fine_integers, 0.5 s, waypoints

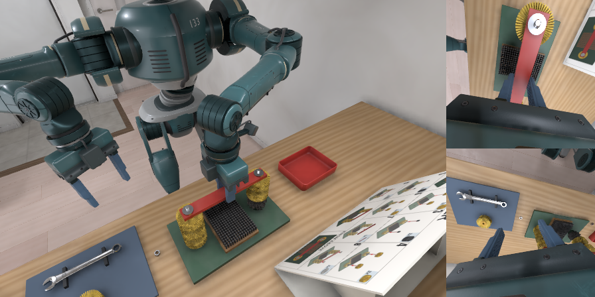R 401 -293 195, 18 9 -98, -48 88 0, 72. L 509 -65 150, -1 1 -100, 100 5 -1, 28. Base. Camera 804 -205 571, -68 32 -66, 48 88 -6
40070,-29325,19472,-7245,28533,715,7166,50921,-6528,15011,-21572,-22715,-14,2757,0,0,0

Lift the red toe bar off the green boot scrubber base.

40036,-29224,19447,-7246,28535,716,7166,50690,-6114,18633,-21567,-22726,-13,34,-8,-2,0
